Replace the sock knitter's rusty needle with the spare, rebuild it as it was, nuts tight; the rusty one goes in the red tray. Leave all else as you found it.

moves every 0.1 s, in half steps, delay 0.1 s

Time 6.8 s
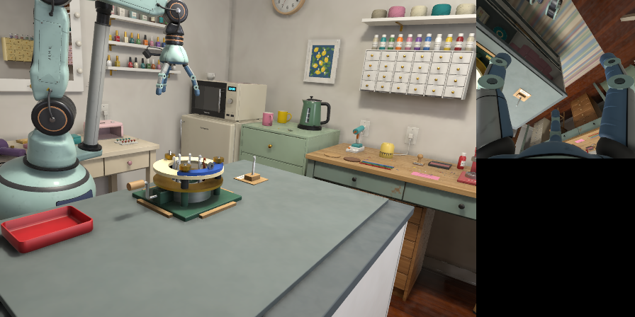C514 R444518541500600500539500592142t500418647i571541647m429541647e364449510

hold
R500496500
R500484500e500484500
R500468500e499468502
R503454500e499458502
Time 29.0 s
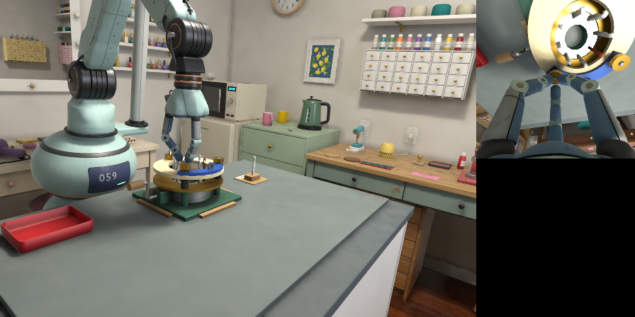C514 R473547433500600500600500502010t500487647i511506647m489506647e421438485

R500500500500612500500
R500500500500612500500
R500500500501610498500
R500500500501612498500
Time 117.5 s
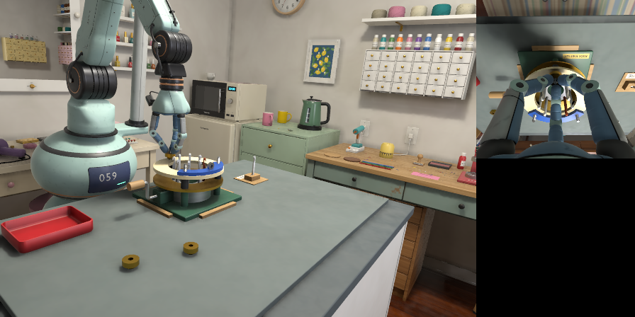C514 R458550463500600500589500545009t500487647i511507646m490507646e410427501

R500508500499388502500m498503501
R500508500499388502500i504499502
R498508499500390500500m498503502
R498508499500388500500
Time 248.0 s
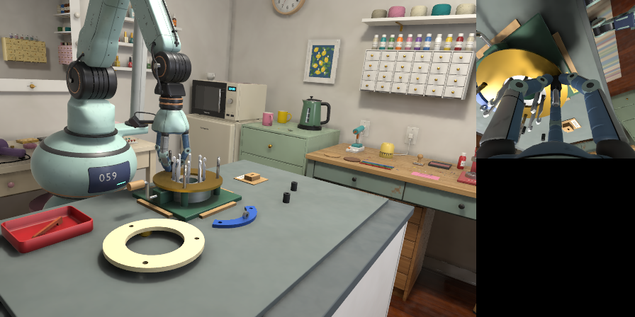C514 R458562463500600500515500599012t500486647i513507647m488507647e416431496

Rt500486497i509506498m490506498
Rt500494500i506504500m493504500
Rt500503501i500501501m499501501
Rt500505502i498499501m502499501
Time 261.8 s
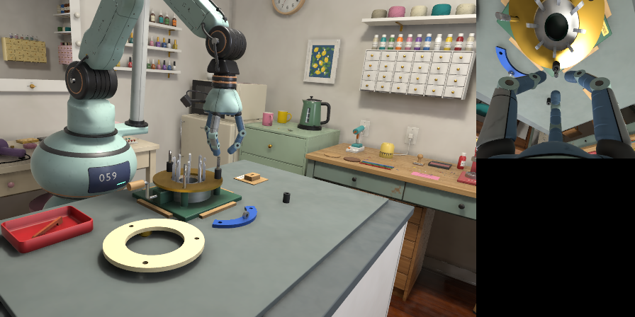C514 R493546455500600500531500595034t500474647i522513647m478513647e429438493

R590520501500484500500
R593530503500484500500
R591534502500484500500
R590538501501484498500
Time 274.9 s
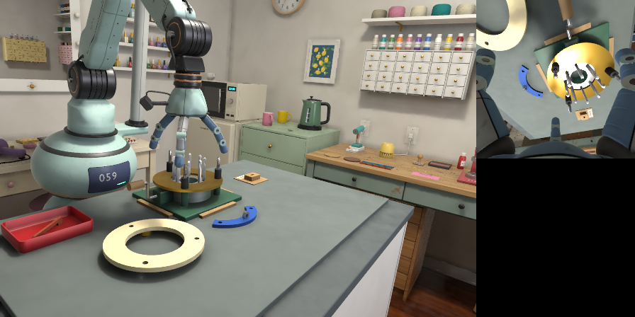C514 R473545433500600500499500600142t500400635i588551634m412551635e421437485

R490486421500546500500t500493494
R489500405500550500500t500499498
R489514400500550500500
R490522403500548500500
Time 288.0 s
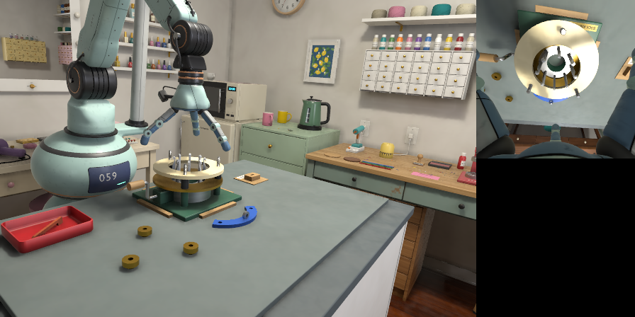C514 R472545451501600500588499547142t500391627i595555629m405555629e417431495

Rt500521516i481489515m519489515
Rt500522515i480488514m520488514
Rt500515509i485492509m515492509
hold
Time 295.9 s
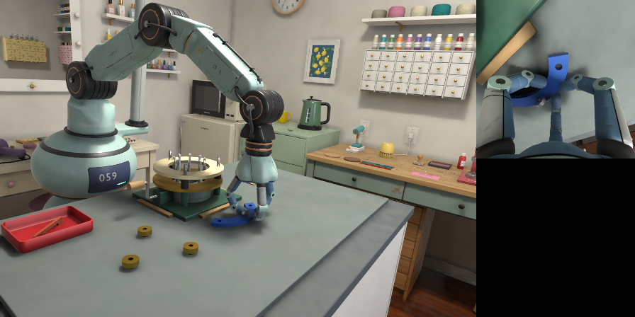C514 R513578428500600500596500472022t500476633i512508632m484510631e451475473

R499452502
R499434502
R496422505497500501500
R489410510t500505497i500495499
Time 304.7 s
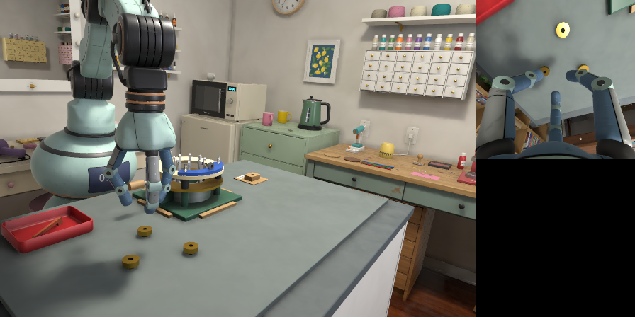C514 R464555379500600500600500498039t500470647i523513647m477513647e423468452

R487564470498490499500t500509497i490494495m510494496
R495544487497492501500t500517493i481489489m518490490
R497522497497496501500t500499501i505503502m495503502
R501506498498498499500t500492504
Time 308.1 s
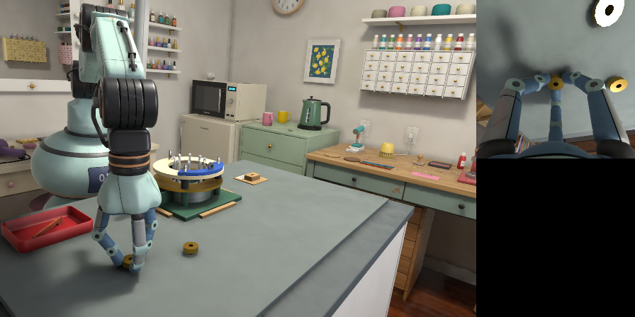C514 R461576373500600500600500507021t500482647i516510647m484510648e424483445

R508442539
R512434560
R516436576
R517440583
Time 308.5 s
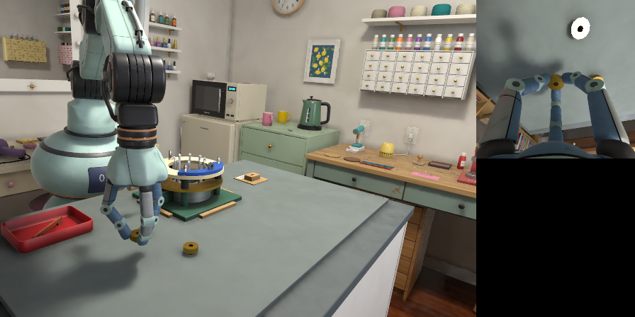C514 R462565381500600499600500507021t500482647i516510647m484510648e424470451

R520446586
R519448592
R519452592
R519456592
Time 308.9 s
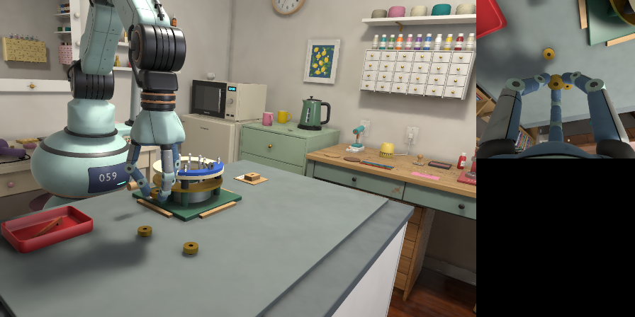C514 R466553399500600499600500507021t500482647i516510647m484510648e423453465

R522458596
R520466595
R519474592
R517492578
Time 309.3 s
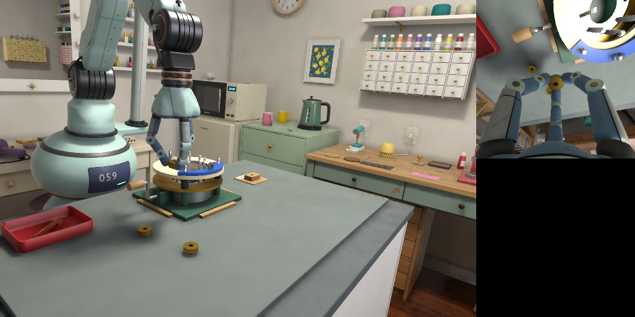C514 R470545420500600499600500507021t500482647i516510647m484510648e421441479

R512510556
R506512529
hold
hold
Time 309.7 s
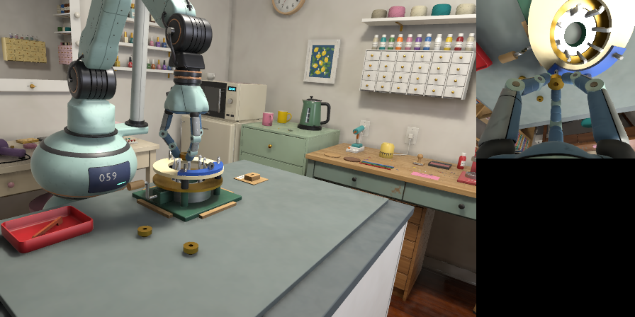C514 R473545433500600499600500507021t500482647i516510647m484510648e421437485

R500500500
R500500500502500501500
hold
hold
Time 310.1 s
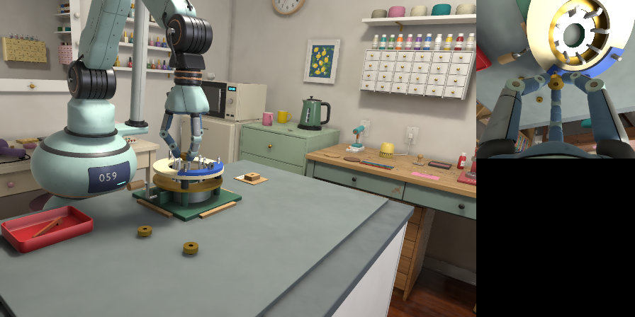C514 R473545433500600500600500507021t500482647i516510647m484510648e421437485

R500504500
R498508499
R498510499
R500508500
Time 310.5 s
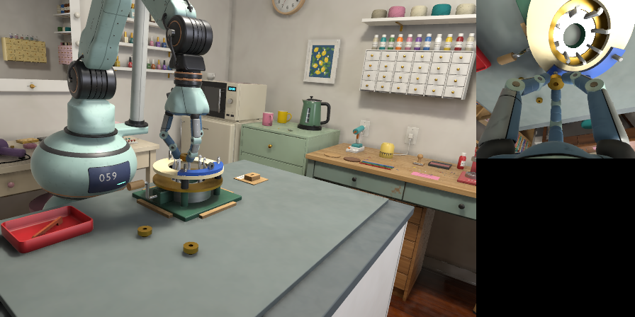C514 R473546433500600500600500507021t500482647i516510647m484510648e421438485

R500510500
R500512500
R500508500
hold
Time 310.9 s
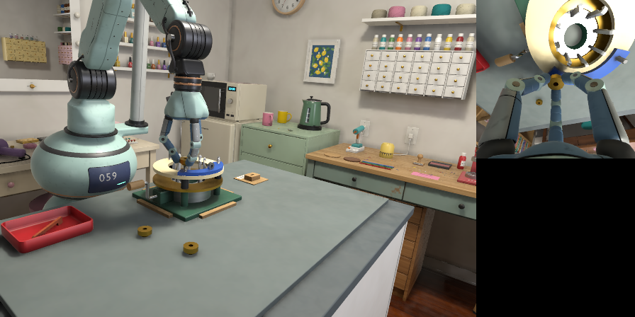C514 R473548433500600500600500507021t500482647i516510647m484510648e422438484

hold
R500508500
R500516500
R500514500
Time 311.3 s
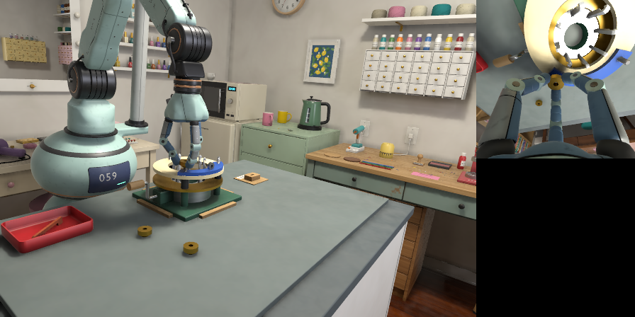C514 R473550433500600500600500507021t500482647i516510647m484510648e422439484

R499506502500506500500
R500502500498530499500
R498502499500556500500
R500500500500570500500
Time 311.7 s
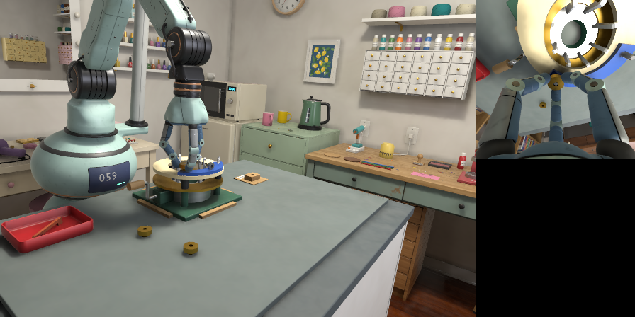C514 R473551433500600500600500491021t500482647i517509647m485511648e423439483

R500502500500574500500
R500502500500574500500t500502500i497499499m500496498
R500500500501572498500t500503499i495498498m501495497
R500500500501572498500t500504498i493498496m501493495
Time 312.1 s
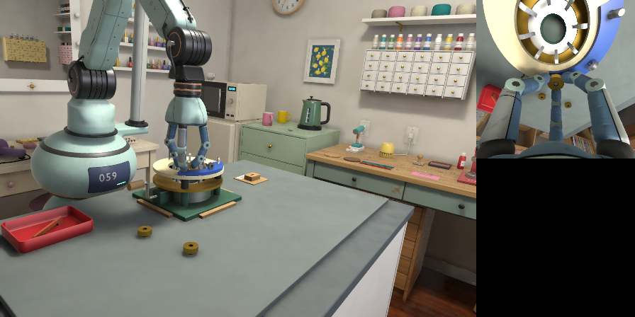C514 R473551433500600500581500441023t500481648i517510648m484510647e423439483

R498502499502572501500t500506497i491497496m504492495
R498500499502572501500t500508496i489495495m506492495
R498500499500568500500t500509496i489494495m509492496
R498500499498542499500
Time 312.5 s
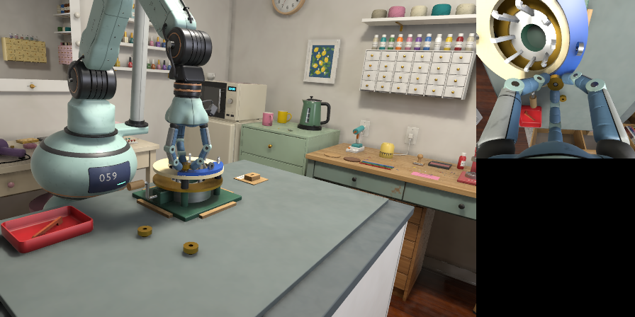C514 R473551433500600500539500408022t500481647i516510647m482508646e423439483

R498498499500516500500
hold
R500500500500500500500t500502500i498497500m504500501
Rt500504500i497496500m506501501
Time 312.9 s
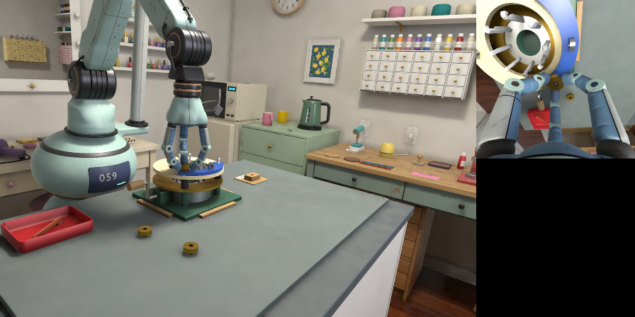C514 R473551433500600500527500404022t500481647i516510647m483508646e423439483

Rt500506499i496495499m509500500
Rt500505498m507499499
Rt500501499i498499499m501499499
Rt500498500i501501500m497499499
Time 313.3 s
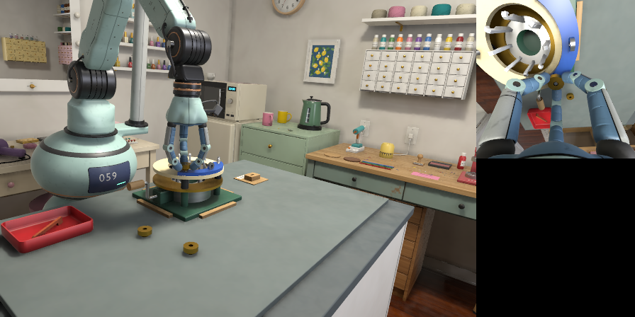C514 R473551433500600500527500404022t500481648i517510648m485511649e423439483

Rt500496500i503502500m495500499
R500498500i503502499
R500484500
R500470500t500500499i500500499m500500499
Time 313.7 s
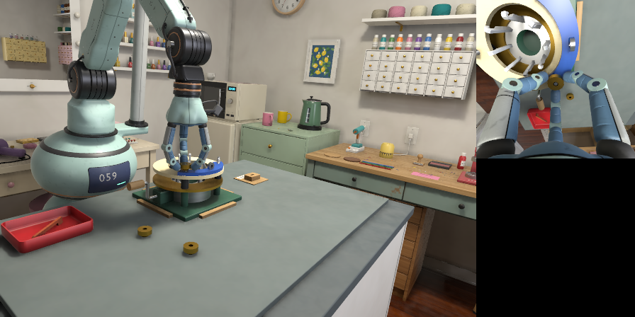C514 R473550433500600500527500404029t500477648i520512648m480511648e423439483

R500476500t500501499
Rm501500499
Ri499499500
Rt500501500
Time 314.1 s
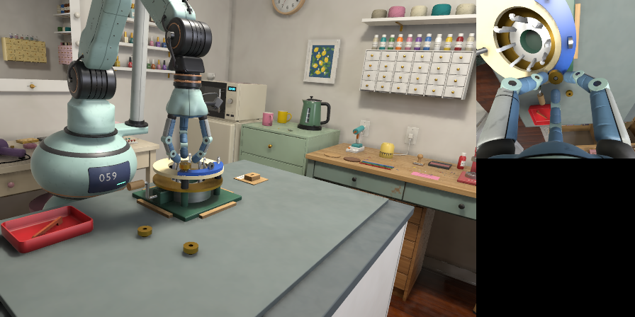C514 R473547433500600500527500404029t500478647i520512647m481511647e421438485

R502500501500492500500t500506500i495497500m504498500
R502500501500452500500
R500500500500410500500t500506500i495497500m504498500
R500500500500390500500t500505500i495497500m504497500
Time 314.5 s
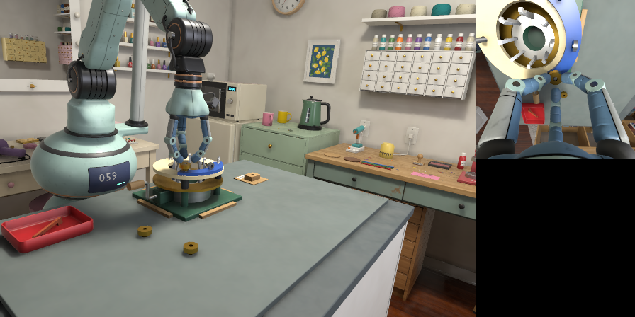C514 R473547433500600500550500413019t500483647i516509647m484509647e421438485

R500500500500388500500t500501499i498499499m501499499
R500500500498388499500t500507497i491495495m509495496
R500500500498388499500t500501500i499499500m503499500
R500500500499386502500t500505498i494496497m506497497
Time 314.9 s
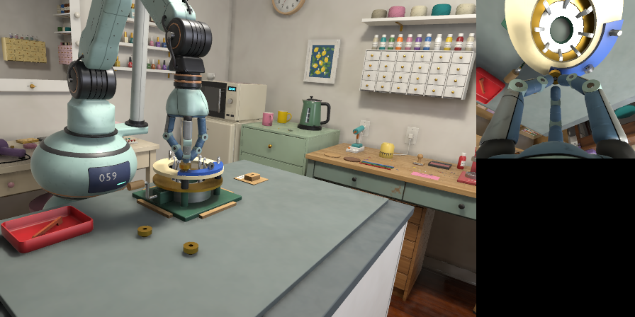C514 R473547433501600500598499479006t500489645i509505645m490506645e421438485

R500500500499386502500t500509495i488493493m511494493
R501500498500388500500t500498501i502502501m498501501
R500500500500386500500i505503503m496503504
R500500500500386500500
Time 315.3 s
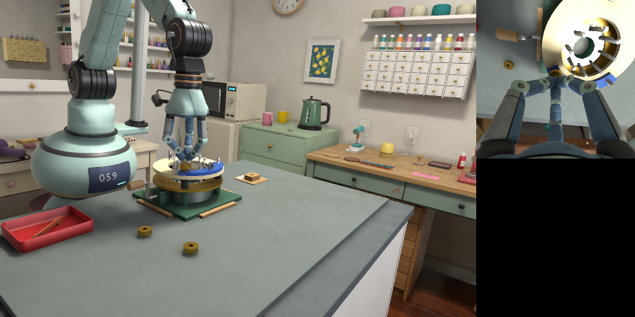C514 R473547433500600500581500559003t500490645i508504645m492505644e421438485

R500500500498394499500
R500500500498434499500m499500500
R500500500499474502500
hold
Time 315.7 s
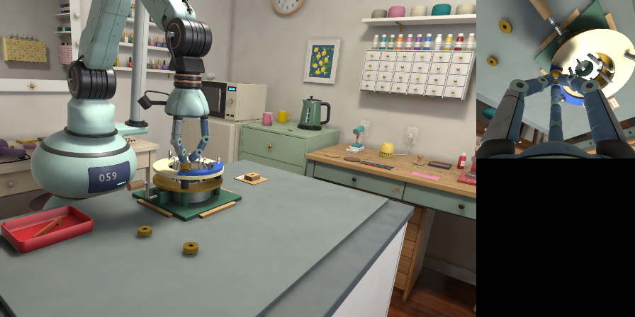C514 R473547433500600500532500595009t500487646i511506646m489507647e421438485

R500500500500500500500
hold
hold
R500510500
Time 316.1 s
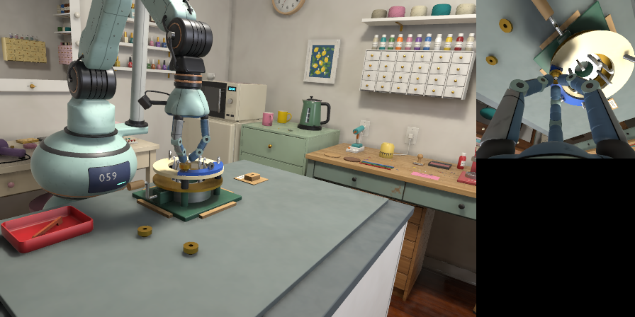C514 R473547433500600500531500595009t500487646i511506646m489507647e421438485

R500518500500508500500
R500514500500546500500
R500506500500586500500
R500506500500608500500
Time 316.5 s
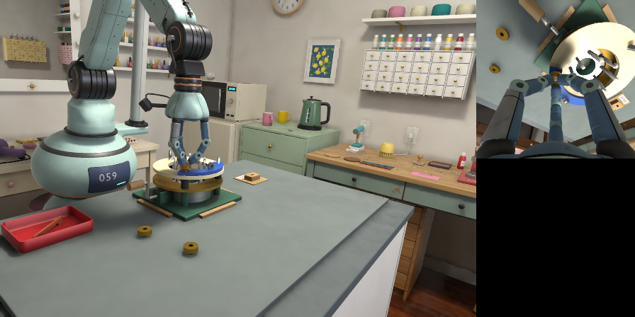C514 R473548433500600500552500586009t500487646i511505646m489507646e422438484

R500506500500612500500i500502501
R500506500502612501500
R500506500503610499500i500503501m499499501
R500506500501614498500
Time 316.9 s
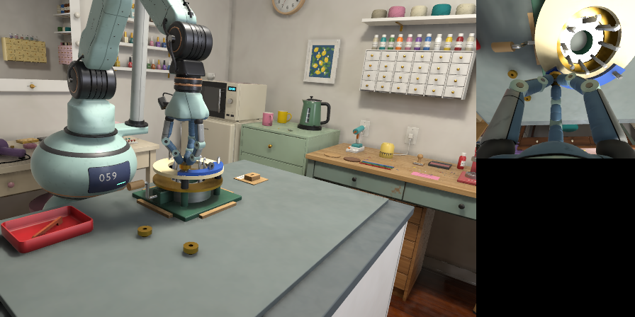C514 R473548433500600500598500521008t500487647i511505646m489507646e422438484

R500506500500612500500i501504501m498499501
R500506500502610501500i501504502
R500506500502612501500i502504502
R500506500502612501500m498499502
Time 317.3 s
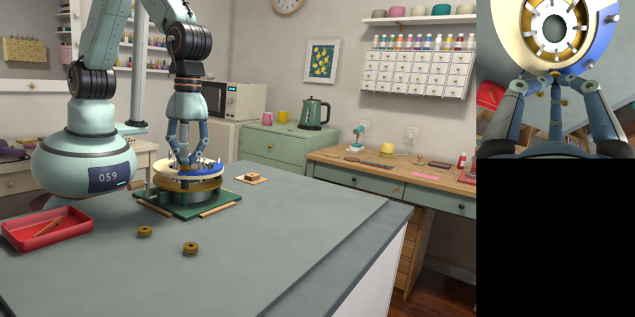C514 R473548433500600500582500442009t500487647i510506646m490506646e422438484

R499506502500610500500
R499506502501612498500m497500502
R499508502503610499500i503503502
R499508502503610499500
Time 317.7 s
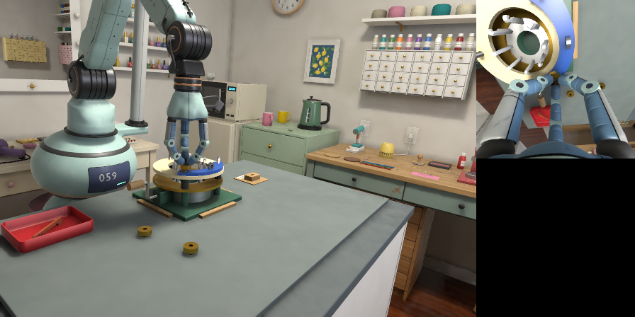C514 R473548433500600499514499401009t500487647i510508647m489507647e422438484

R502508501502612501500m497499501
R502508501502610501500
R502508501500614500500i503501501
R501508503501612498500i504501501m497499501
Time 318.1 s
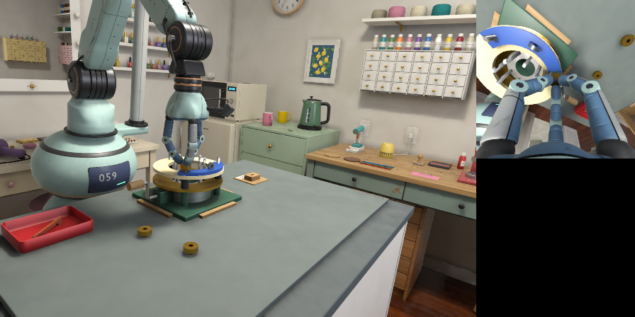C514 R473548433500600500437500422010t500487647i510508647m489507647e422438484

R501508503501612498500
R502508501501612498500i504500501m496498501
R502508501500610500500
R502508501502610501500
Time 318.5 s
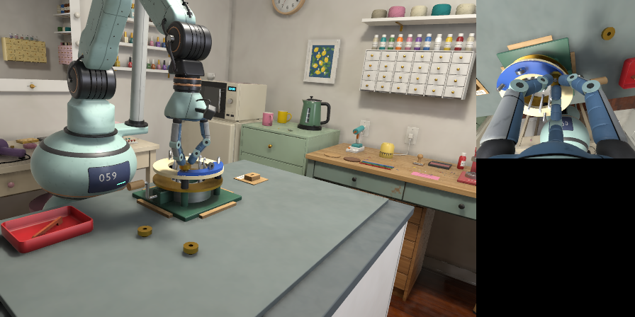C514 R473548433500600500400500493010t500487647i511508646m490508646e422438484

R503506499503606499500m496497502
R503498499501568498500i503500502m495497502
R502490501500518500500
R500490500499460502500i500499500
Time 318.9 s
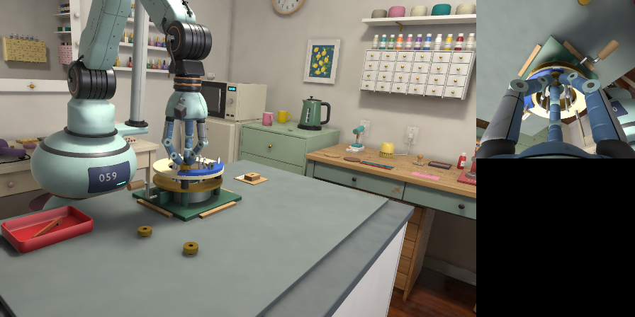C514 R473548433500600500413500550012t500487647i514507648m486505648e422438484

R500494500498414499500i498499499m502501499
R500500500500394500500i497499499m503502499
R500500500500392500500m503502499
R500500500500390500500
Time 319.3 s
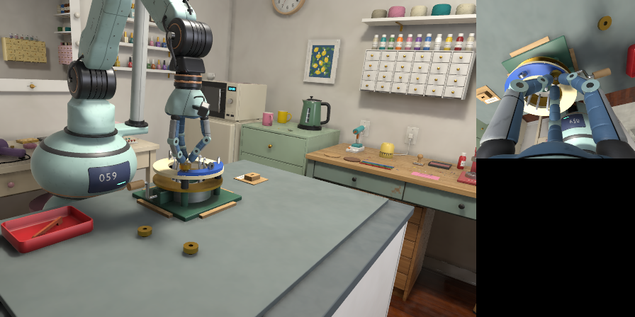C514 R473547433500600500400500490011t500487647i512506647m487506647e421438485

R500500500500390500500
R500500500500388500500
R500500500500388500500
R500500500500392500500
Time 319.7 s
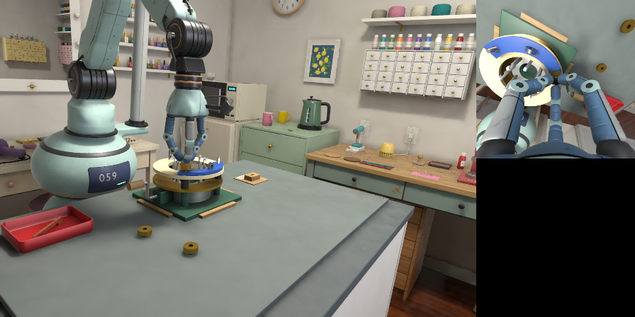C514 R473547433500600500440500420010t500487647i511506647m488507647e421438485

R500500500500392500500
R500500500498390499500
R500500500498388499500
R500500500499388502500
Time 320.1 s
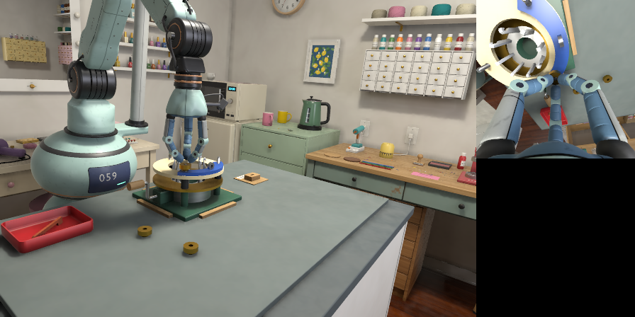C514 R473547433500600500517500401010t500487647i511506647m488507647e421438485

R500502500499390502500
R500502500500392500500
R500500500500388500500
R498500499500388500500
